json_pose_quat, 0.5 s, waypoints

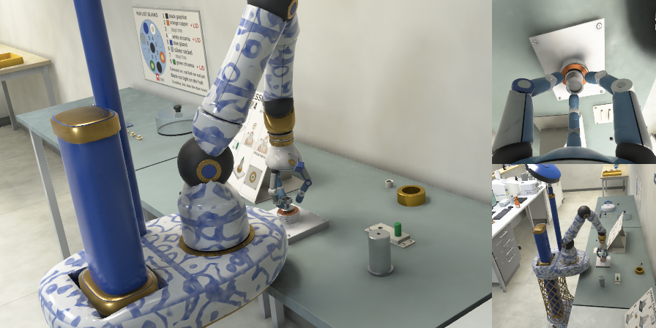R 341 133 80, 0 1 -100, -74 67 1, 40, tips 0 -28 147, 24 14 147, -24 14 147. Base. Camera -465 -1018 715, 49 80 -35, 82 -55 -12
{"arm": {"position": [0.341, 0.133, 0.080], "rotation": [0.004, -0.405, 0.914, 0.006], "gripper": 0.040, "thumb": [0.000, -0.028, 0.147], "index": [0.024, 0.014, 0.147], "middle": [-0.024, 0.014, 0.147]}, "base": [0.000, 0.000, 0.000]}

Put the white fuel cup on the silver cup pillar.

{"arm": {"position": [0.368, 0.130, 0.110], "rotation": [0.068, -0.401, 0.914, 0.000], "gripper": 0.031, "thumb": [0.000, -0.023, 0.145], "index": [0.019, 0.011, 0.146], "middle": [-0.020, 0.011, 0.145]}}
